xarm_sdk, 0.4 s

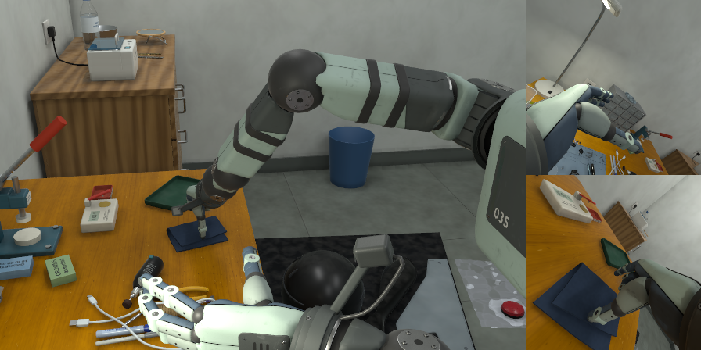R 521 -501 27, 6 -20 -98, 25 -94 21, 53, tips 14 -4 104, 12 86 104, 5 37 62, -9 34 55. L 523 111 334, 32 -95 3, -95 -32 4, 81, tips 13 10 103, 18 -89 104, 3 -89 105, -11 -90 102. Camera 527 520 628, -13 -89 -44, -99 14 0
right.set_servo_cartesian([520.6, -501.3, 27.5, 167.8, -0.4, 15.2])
right.set_gripper_position(559)
right.move_thumb(13.8, -4.1, 104.3)
right.move_index(12.3, 86.2, 104.4)
right.move_middle(4.7, 36.9, 62.4)
right.move_ring(-8.7, 34.0, 55.4)
left.set_servo_cartesian([523.0, 110.6, 333.8, 49.0, -87.2, 59.6])
left.set_gripper_position(850)
left.move_thumb(12.6, 10.3, 103.3)
left.move_index(17.8, -89.0, 104.3)
left.move_middle(3.3, -89.5, 105.3)
left.move_ring(-10.6, -90.1, 102.1)

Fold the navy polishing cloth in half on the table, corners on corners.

right.set_servo_cartesian([495.2, -494.4, 25.2, 174.7, -0.1, 18.3])
right.set_gripper_position(607)
right.move_thumb(12.6, -7.7, 103.7)
right.move_index(12.3, 86.6, 104.6)
right.move_middle(4.7, 36.9, 62.3)
right.move_ring(-8.7, 34.0, 55.3)
left.set_servo_cartesian([522.6, 110.5, 334.0, 48.0, -87.2, 60.6])
